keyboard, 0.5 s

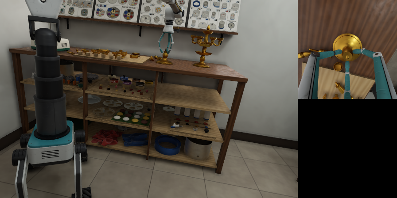R 149 125 1556, 0 100 0, -38 0 -92, 42, tips 0 -28 199, 24 14 199, -24 14 200. Base. Camera 1016, 3 33 94, 100 -10 0

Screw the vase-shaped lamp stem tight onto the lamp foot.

> e16 x16 thumb 0 7 0 index -7 -3 0 middle 7 -4 0
